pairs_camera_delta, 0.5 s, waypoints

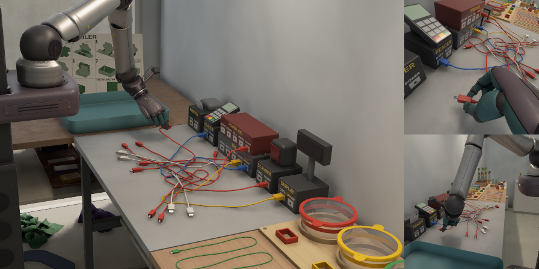R -138 -32 2161, 33 78 54, 53 32 -79, 1, tips 15 35 124, 16 58 125, 6 45 63, -10 43 56, -22 42 51. Base. Camera 799, 4 -93 -36

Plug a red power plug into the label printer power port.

position x=-2 y=-5 z=+17 rotation rx=-0.3 ry=+9.4 rz=+3.7 grip=-1 thumb thumb_x=+4 thumb_y=+15 thumb_z=-5 index index_x=+3 index_y=-16 index_z=-6 middle middle_x=+0 middle_y=+0 middle_z=+0 ring ring_x=+0 ring_y=+0 ring_z=+0 little little_x=+0 little_y=+0 little_z=+0 | base forward=+0 left=+0 turn_left=+0.0
